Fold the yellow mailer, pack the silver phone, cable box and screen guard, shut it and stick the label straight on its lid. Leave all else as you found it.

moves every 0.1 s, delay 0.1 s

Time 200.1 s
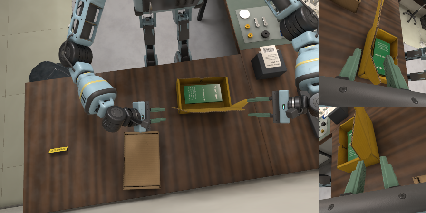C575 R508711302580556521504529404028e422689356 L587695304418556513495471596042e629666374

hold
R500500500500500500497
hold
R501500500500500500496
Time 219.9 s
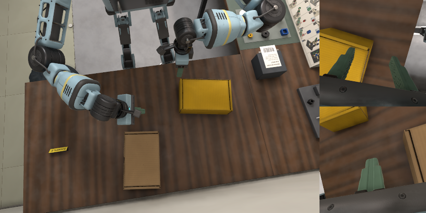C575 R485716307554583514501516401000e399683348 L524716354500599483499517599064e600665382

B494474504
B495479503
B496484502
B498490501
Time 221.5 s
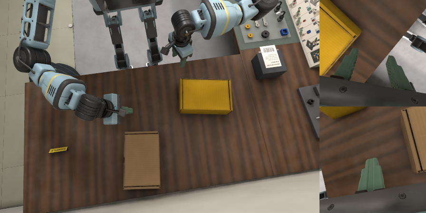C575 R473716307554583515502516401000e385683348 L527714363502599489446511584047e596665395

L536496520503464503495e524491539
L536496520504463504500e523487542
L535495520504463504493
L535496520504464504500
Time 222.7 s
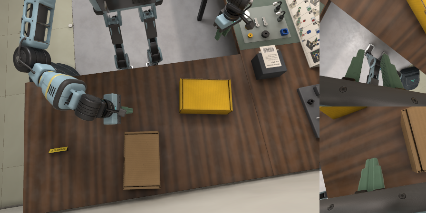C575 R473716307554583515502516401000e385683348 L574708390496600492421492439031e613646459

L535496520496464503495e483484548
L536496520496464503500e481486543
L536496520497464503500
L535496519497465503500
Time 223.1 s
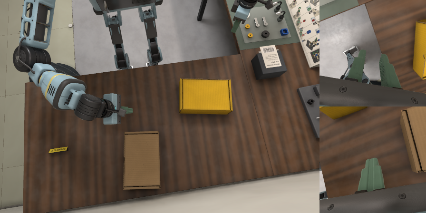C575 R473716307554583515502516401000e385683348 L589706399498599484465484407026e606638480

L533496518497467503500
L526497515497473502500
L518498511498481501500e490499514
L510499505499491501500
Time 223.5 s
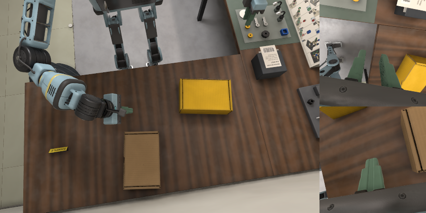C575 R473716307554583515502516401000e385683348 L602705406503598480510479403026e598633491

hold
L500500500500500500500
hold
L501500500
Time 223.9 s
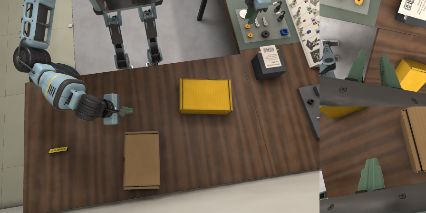C575 R473716307554583515502516401000e385683348 L603704407503598479515479403026e597634493

L510503500496500499500
L520508500491500498500
L532513501486500498500
L541516502482500497500e487512517
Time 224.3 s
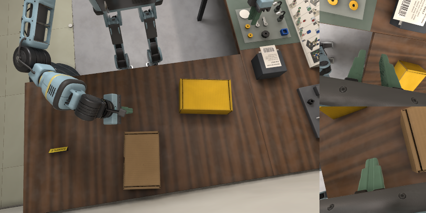C575 R473716307554583515502516401000e385683348 L609707407504595471514470406026e595634495

L546518502480500496500e488519517
L545520501478500496500e491526513
L537521500477500496500e491536512
L526522497476500496500
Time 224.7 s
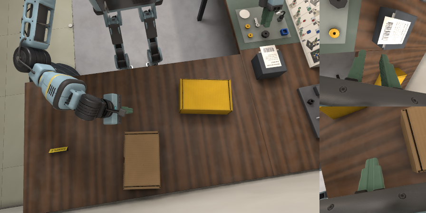C575 R473716307554583515502516401000e385683347 L628715408508582443512442419026e591641502

L514522495476500496500e484553511
L506523493477499496500e478561508
L503522489478499496500e476566501
L503521485478500496500e475569492
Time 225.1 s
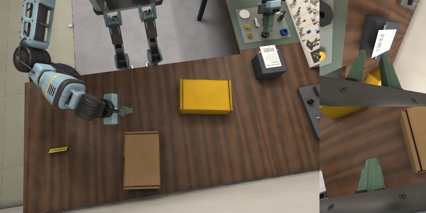C575 R473717307553583515502516401000e385683348 L633726405512556418509417445026e584664507

L503514481483501496500e483553486
L502509480490500498500e493535484
L502503480496500499500e503516486
L502502482e509505489
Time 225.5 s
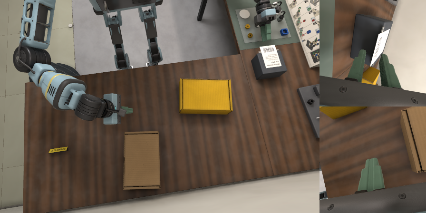C575 R473716307553583515502516401000e385683348 L634731397514536408506407464026e577688501

L502499488e508499494
L501500496500500500500e504499498
hold
hold
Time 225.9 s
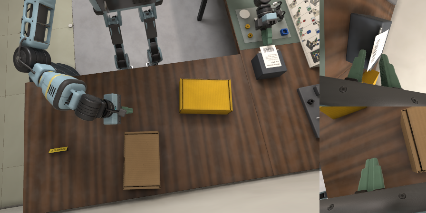C575 R473716307553583515502516401000e385683347 L635731393514536408506407465026e579689498

hold
L500501498
L500502496
L500502496
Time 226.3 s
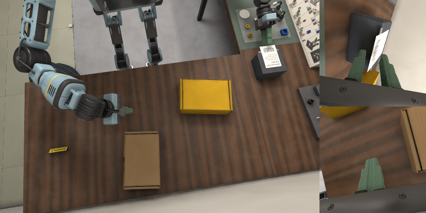C575 R473716307554583515502516401000e385683347 L635732392514536408505407465026e579689498

L499502496
L499501495
L500500495
L501500495
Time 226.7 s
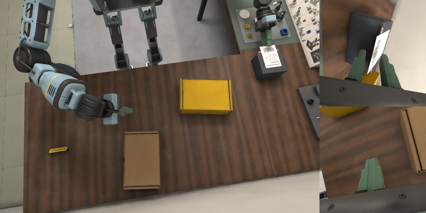C575 R473716307554583515502516401000e385683347 L635732390514536408505407465026e580689497

L501500495
L501500495
L501500495
hold
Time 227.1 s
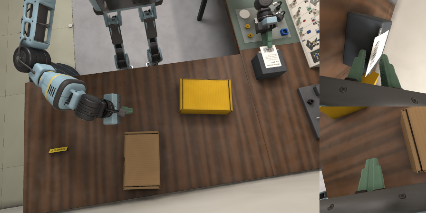C575 R473716307553583515502516401000e385683347 L635732388514536408505407465026e582689496

L500500499
hold
hold
L500500500500500500474
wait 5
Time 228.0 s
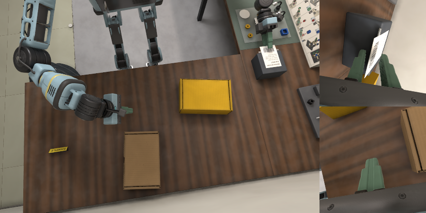C575 R473716307554583515502516401000e385683347 L635732387514536408505407465021e582689495

hold
hold
hold
hold
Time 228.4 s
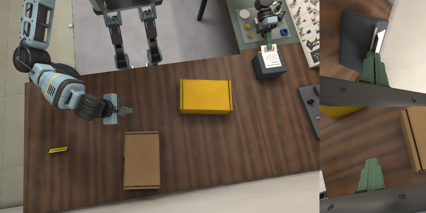C575 R473716307554583515502516401000e385683348 L635731387514534407505406466000e582690495

hold
hold
L499500501
L499493501
L499483502
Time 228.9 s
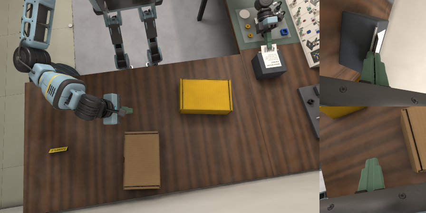C575 R473716307554583515502516401000e385683347 L635731387514534407505406466000e582690495

R499499501500501500500 L499476503
R500499503500504501500 L499474504
R501500506501509502500 L499473502
R501499513502519503500 L497469501501501500500
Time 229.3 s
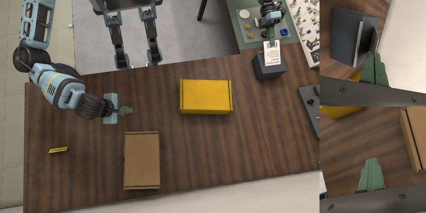C575 R473716308553583513499516401000e385683348 L635722388514536408505407464000e585681499

R501497519503528505500 L493466500503503500500
R501496522504531505500 L483469493507506499500
R502497521504531505500 L474475484510508499500
R502498519504529505500 L470481478512510499500e524446484
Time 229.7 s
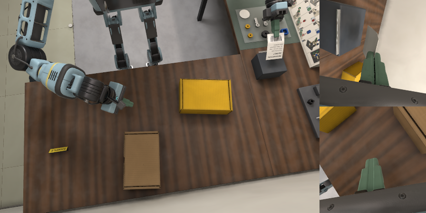C575 R474715315550587497463519409000e379684350 L632708388510541409503409459000e589665501

R502498518504527504500 L468484477514511499500e523450477
R501498518505526504500 L467485478514511500500e520456474
R501497520506529503500 L462484475515513500500e519466470
R502498523507533502500 L457482471516515500500e519482467
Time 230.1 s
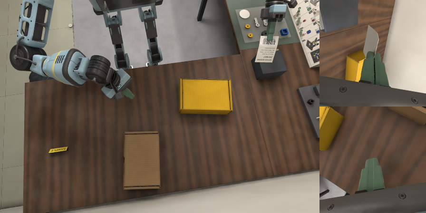C575 R474714323540590483428519433000e381686351 L618700378497558419494419442000e599643492

R502497523508535502500 L454484470514516500500
R502497523508535502500 L454488471511517501500
R502496522507532502500e522503498 L453492471506519503500
R502498519506527502500e517495494 L452497471502521505500
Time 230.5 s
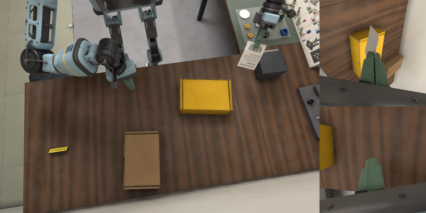C575 R475713333527593475405522479000e389690350 L599693366480574436478433429000e607640477

R501498511504517501500e509493494 L452502472498522507500
L450507473495522508500
L450508473493522509500
R500501500500500500500 L449510473493523509500
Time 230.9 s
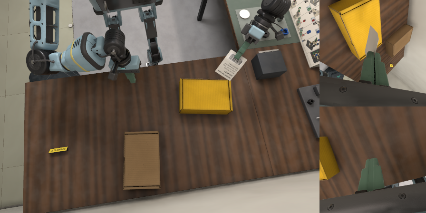C575 R475712338519595475402521506000e394689349 L578694354454570446463429440000e613646459

L450510473493523509500
R500500500 L450510473494523509500
L450509473494523509500e492523444
L449509473493522509500e486525442
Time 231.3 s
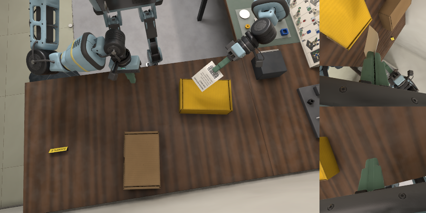C575 R475712338519595474402521506000e394689349 L556698342428557460457418461000e614656437

L450509473493522509500e480528442
L450511474493523510500e473530441
L451509474493522509500e466527442
L453508475494520508500e461523445
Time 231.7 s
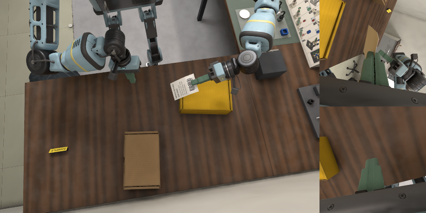C575 R475712338519595475402521506000e394689348 L534703330411542484461409485000e605668411

L462506481495516507500
L473506487496512505500
L487502493
L496501498
